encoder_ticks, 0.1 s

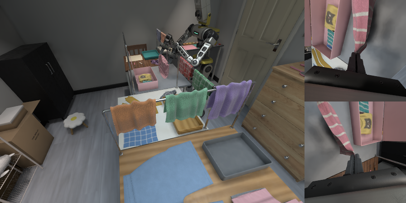R joints 38 16 -33 113 21 -105 -58, 500 -103 1028, 54 9 -84, 83 13 54, 2. L joints 39 19 -50 115 19 -109 -28, 451 87 972, 46 6 -88, -88 -12 -47, 2. Torso joints 486. Base. Camera 901 1453 1583, -12 -76 -64, -98 21 -6
2482,2227,1668,3338,2290,851,1392,2,2490,2260,1476,3354,2268,802,1733,2,486,0,0,2048

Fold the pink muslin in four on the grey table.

2459,2223,1668,3336,2271,868,1384,3,2485,2268,1478,3364,2269,802,1734,3,487,0,0,2048
